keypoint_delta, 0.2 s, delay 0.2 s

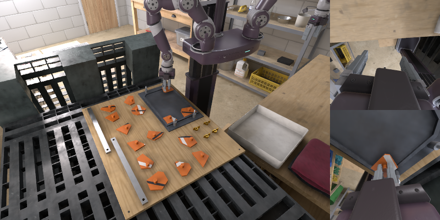R 5 717 1065, 1 100 0, -99 1 14, 15. L 893 466 1228, 0 100 0, -89 0 -45, 94. Base. Camera 1672, -1 65 76, 100 1 0

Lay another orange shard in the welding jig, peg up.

R501506502485501499513500495 L500500500500500500500500500 B500500500
